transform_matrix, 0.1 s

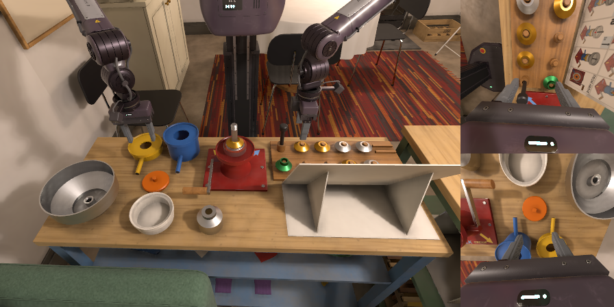R 461 -335 168, 0 0 -100, 6 -100 -1, 60. L 407 181 139, 0 0 -100, 100 -5 0, 76. Base. Camera 1072 -38 691, -71 -2 -70, 1 100 -4
right matrix: 0.998 0.058 -0.004 0.461 0.058 -0.998 0.005 -0.335 -0.003 -0.005 -1.000 0.168; gripper: 0.060
left matrix: 0.049 0.999 0.004 0.407 0.999 -0.049 -0.003 0.181 -0.003 0.004 -1.000 0.139; gripper: 0.076
base: 0.000 0.000 0.000

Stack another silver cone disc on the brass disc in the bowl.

right matrix: 0.998 0.058 -0.004 0.462 0.058 -0.998 0.005 -0.335 -0.004 -0.005 -1.000 0.168
left matrix: 0.049 0.999 0.002 0.396 0.999 -0.049 0.002 0.236 0.002 0.002 -1.000 0.117
